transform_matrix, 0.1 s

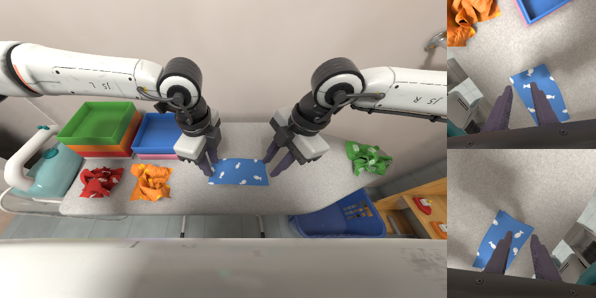R 354 -141 955, -4 14 -99, -94 -34 -1, 36. L 354 37 955, -3 -11 -99, 94 -34 1, 35. Base. Head 0 55. Camera 142 0 1346, 57 0 -82, 0 -100 0
right matrix: 0.340 -0.939 -0.044 0.354 -0.928 -0.343 0.143 -0.141 -0.149 -0.008 -0.989 0.955; gripper: 0.036
left matrix: 0.340 0.940 -0.031 0.354 0.933 -0.342 -0.113 0.037 -0.116 0.010 -0.993 0.955; gripper: 0.035
base: 0.000 0.000 0.000
head: 0.001 0.959

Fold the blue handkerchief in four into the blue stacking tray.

right matrix: 0.484 -0.873 -0.059 0.358 -0.866 -0.487 0.113 -0.144 -0.127 -0.003 -0.992 0.957
left matrix: 0.487 0.873 -0.044 0.359 0.868 -0.488 -0.089 0.042 -0.099 0.005 -0.995 0.957
head: -0.001 0.958
